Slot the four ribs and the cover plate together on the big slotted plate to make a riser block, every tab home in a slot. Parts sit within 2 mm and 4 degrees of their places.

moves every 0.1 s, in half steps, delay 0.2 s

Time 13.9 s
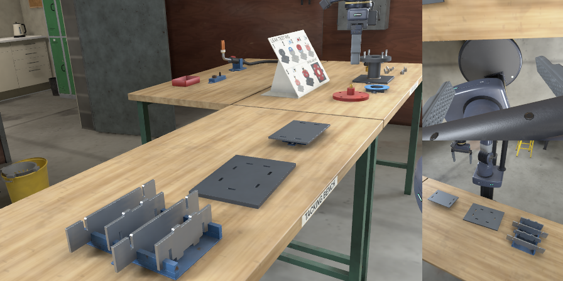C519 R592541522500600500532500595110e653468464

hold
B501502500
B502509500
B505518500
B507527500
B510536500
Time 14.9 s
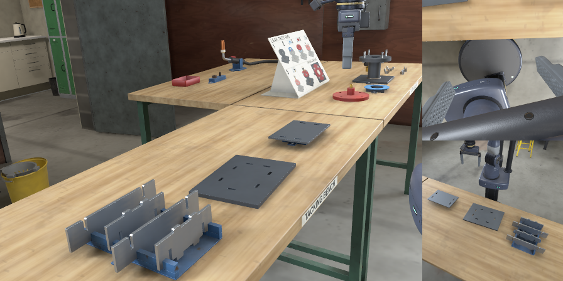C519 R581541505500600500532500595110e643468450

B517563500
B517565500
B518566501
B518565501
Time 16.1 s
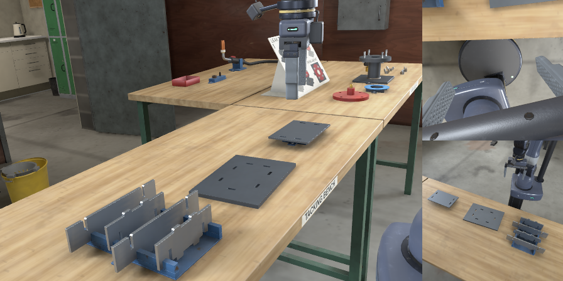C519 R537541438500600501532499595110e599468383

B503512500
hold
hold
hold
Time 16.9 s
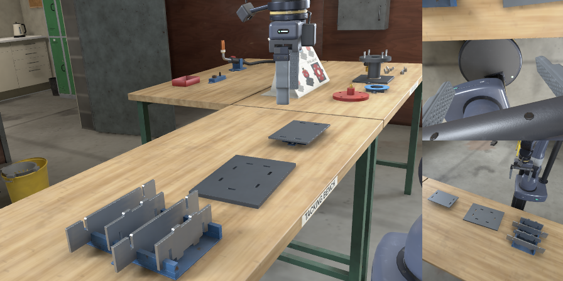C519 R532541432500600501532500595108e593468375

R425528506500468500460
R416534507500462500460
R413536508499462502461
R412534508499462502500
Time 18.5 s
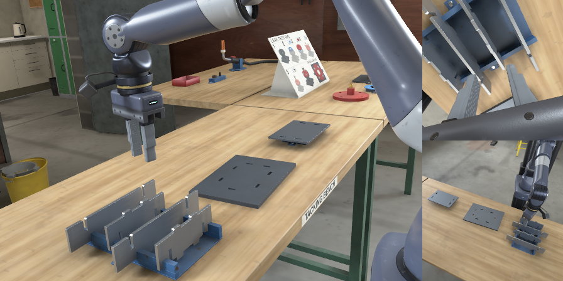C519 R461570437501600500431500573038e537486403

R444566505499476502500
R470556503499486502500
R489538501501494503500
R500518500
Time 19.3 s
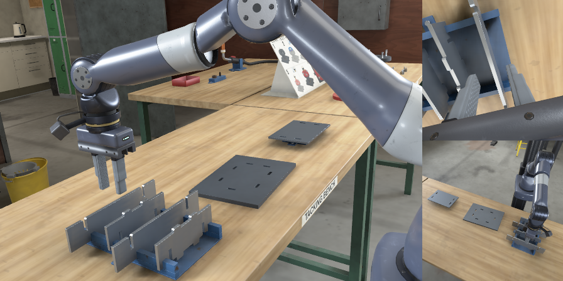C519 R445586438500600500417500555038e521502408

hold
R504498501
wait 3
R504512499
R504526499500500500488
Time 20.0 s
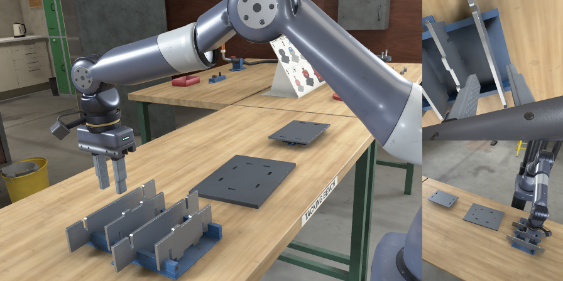C519 R446586438500600500417500555038e521502408

R502540501
R502546501500502500500
R504542499
R502530501
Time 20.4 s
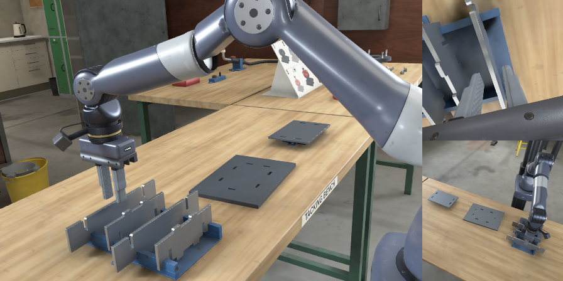C519 R446593438500600500417500555026e519504408

R502516501
hold
hold
R502498501500500500474
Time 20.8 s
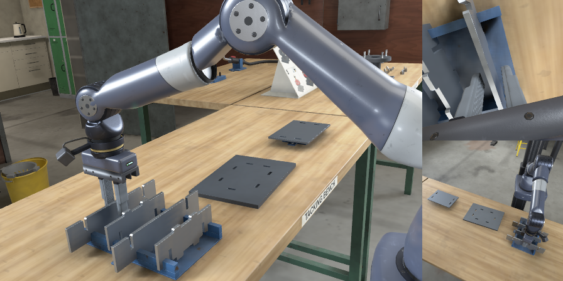C519 R446599438500600500417500556026e518506409

hold
hold
hold
hold
hold
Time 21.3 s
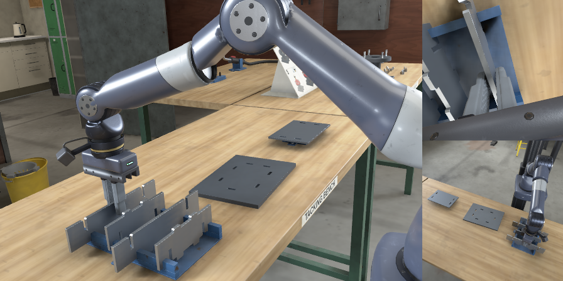C519 R446599438500600500417500556007e518506409

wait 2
R503484499
R503464499
R500430500
R505404504
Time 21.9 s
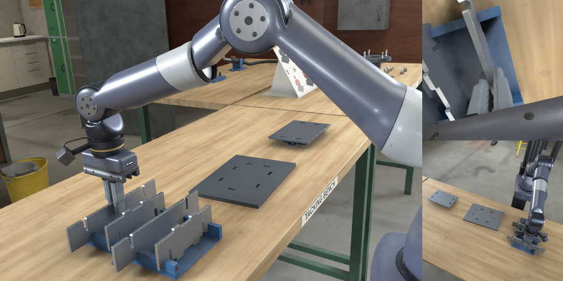C519 R446598438500600500417500556006e518506409

R523408520
R544426541500498500500
R561460559500496500500
R571490569
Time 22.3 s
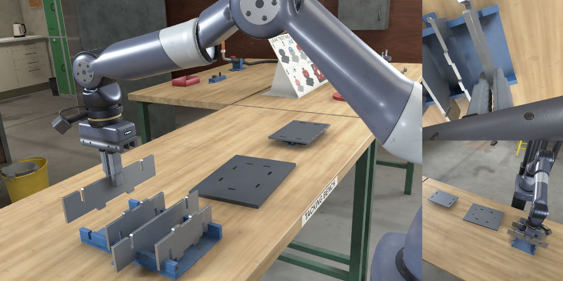C519 R448582440500600500417500556006e523500408

R578502573500498500500
R580502573500498500500
R576502572500498500500
R578502573500496500500
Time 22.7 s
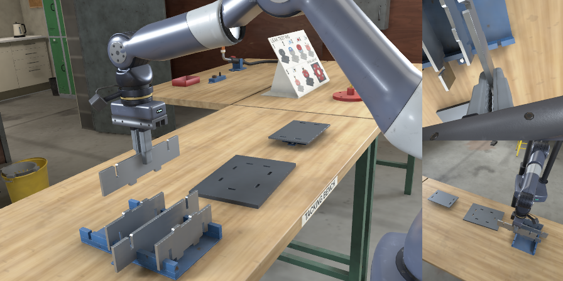C519 R463578455500600500416500554006e532493413

R580504573
R578502573500498500500
R574502572500498500500
R576502572500498500500
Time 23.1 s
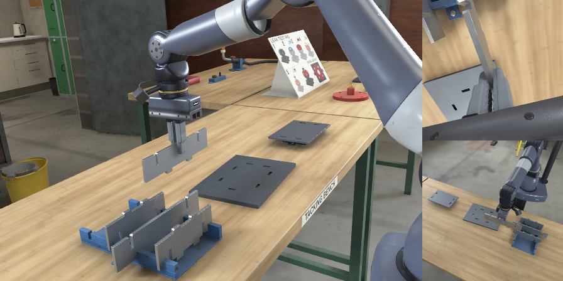C519 R479579471500600500415500552006e540491420

R576508570500496500500
R575518568
R560542555
R541560536
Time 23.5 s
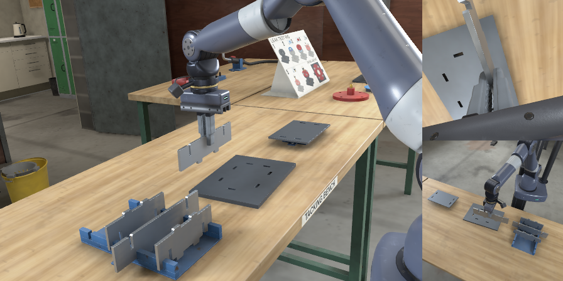C519 R496581487500600499413500550006e547491428

R522554517
R507534504502498501500
R503514499
R501502498500500500500
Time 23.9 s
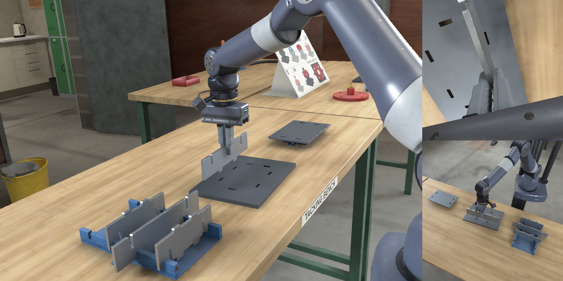C519 R505593497500600499413500550006e549496435

hold
hold
hold
hold
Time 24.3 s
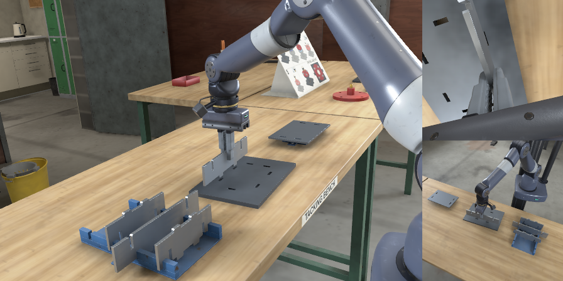C519 R505596497500600500413500549006e548497436

R501494496
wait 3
R504498501502500501500
R506502502504500499500
R506504502
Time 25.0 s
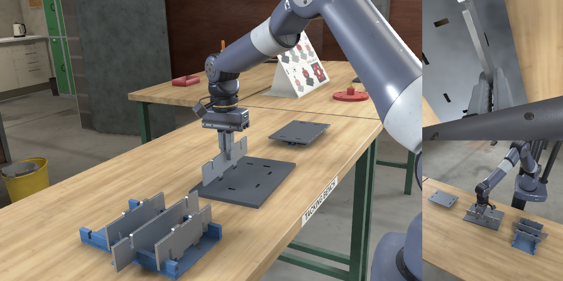C519 R505596496500600500413500549006e548497436

R503502499
R503502499
R503500499
R500498500
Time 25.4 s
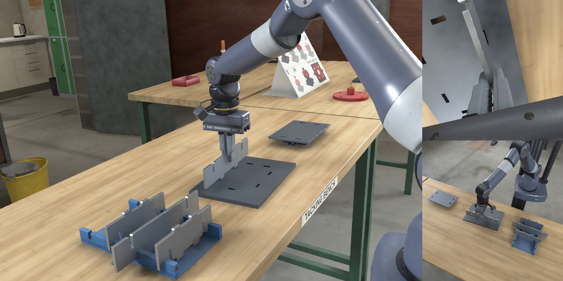C519 R506597497500600502413499549006e548497436

R498498499
R497500501
hold
R500498500
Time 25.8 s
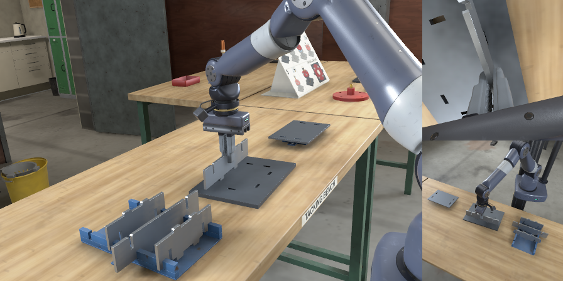C519 R506598497500600502413499549006e548497436

R501500498
R503504499
R503504499
hold
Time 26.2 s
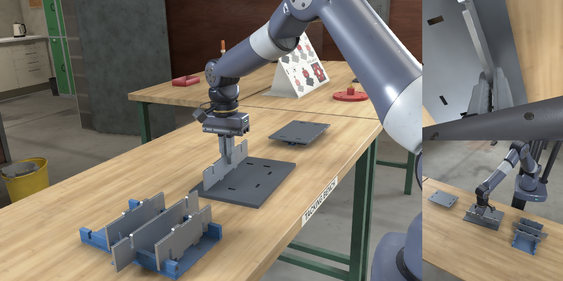C519 R505599497501600502413500549006e547498436

hold
hold
R501500498501500498514
hold
R503500499502500501500
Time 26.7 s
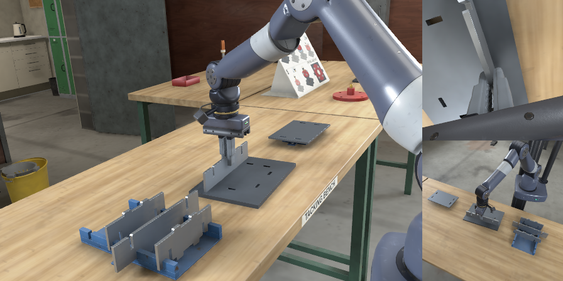C519 R506600497500600501413499549006e548498437

R503498499
hold
hold
R501484498500500500518
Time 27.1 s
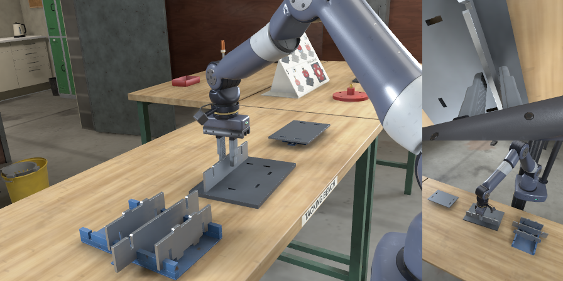C519 R506600497500600502413499549020e547498437

R501466498
R499440491
R492424479
R478442449500502500500
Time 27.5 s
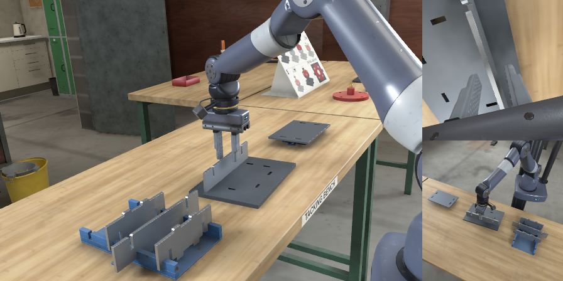C519 R505595497500600502413499549038e548497436

R466474422
R458490407498502499500
R457498403498504499500
R457502403
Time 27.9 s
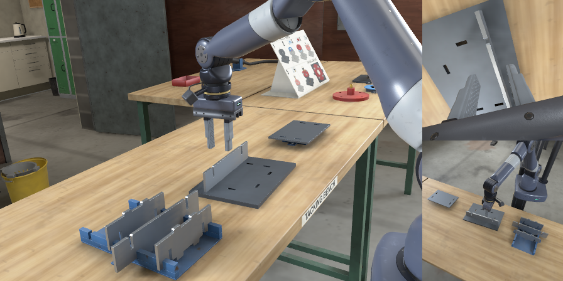C519 R500585484500600502413499550038e549490427

R458500407500502500500
R457500405
R458500407497502501500
R457502405497504501500
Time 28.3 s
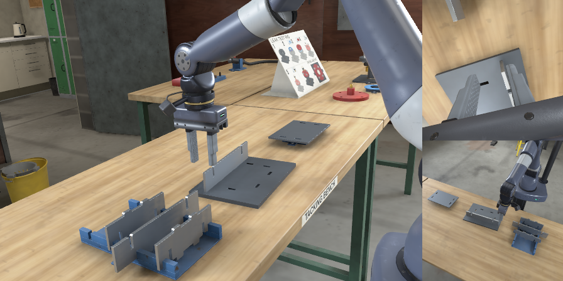C519 R490585463501600502415500552038e546485416

R458502407
R457500405500502500500
R459500405498504499500
R461502412497504501500
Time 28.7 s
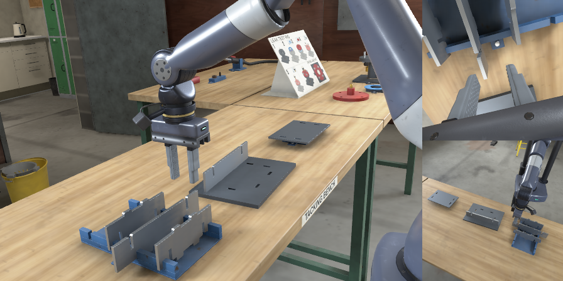C519 R480586442500600501416500554038e543483407

R463504419
R474510443
R488516471
R497512491
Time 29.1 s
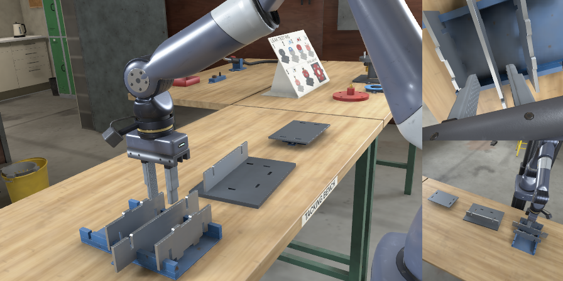C519 R471587423500600501417500555038e539483399

hold
hold
hold
hold
hold
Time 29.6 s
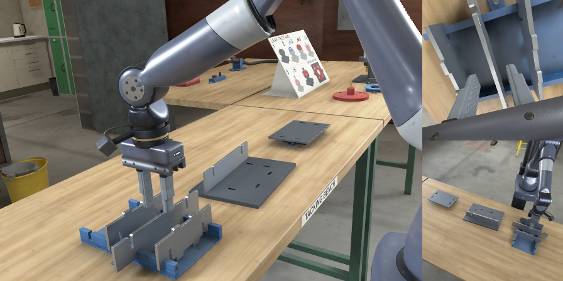C519 R470589421500600500417500555038e537484398

R503498503
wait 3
R502510501500502500500
R503522503500502500488
R503532503
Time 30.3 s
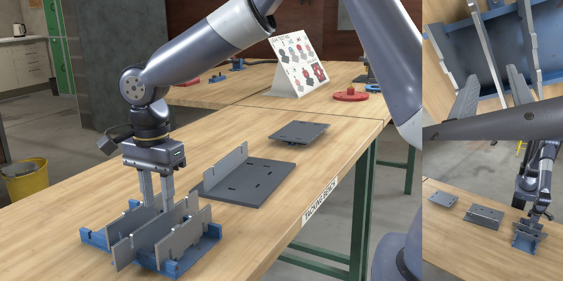C519 R470589421500600500417500555038e537484398

R502536501
R502534501
R503524499
R502512501
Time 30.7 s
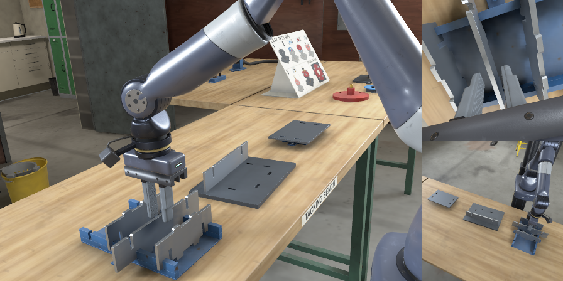C519 R470595422500600500417500556026e535486399

hold
hold
R503498499500500500474
hold
